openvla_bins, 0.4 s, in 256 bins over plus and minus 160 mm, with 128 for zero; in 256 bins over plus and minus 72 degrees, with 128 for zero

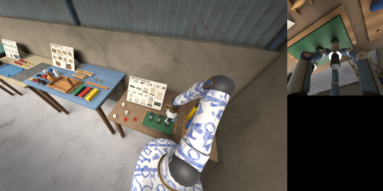R 231 219 867, 0 67 74, 17 73 -66, 31, tips 0 -23 146, 20 12 146, -20 12 146. Base. Camera 917, 0 -66 -75

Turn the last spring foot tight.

128 127 128 128 171 175 23 128 139 121 115 120 119 141 120 118 128 128 128
